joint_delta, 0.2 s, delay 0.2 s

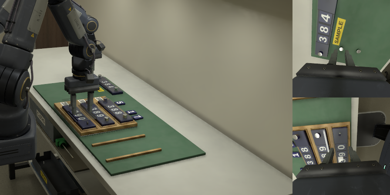R joints -52 42 -29 119 2 33 116, 353 -45 71, 0 0 -100, -100 -1 0, 48. L joints 18 43 5 82 -29 53 -77, 532 342 56, 0 0 -100, -98 -18 0, 24. Torso joints 469. Base. Camera -213 -1474 726, 46 81 -36, 88 -48 6

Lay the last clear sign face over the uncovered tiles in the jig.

R506507503500502493497491 B500500500
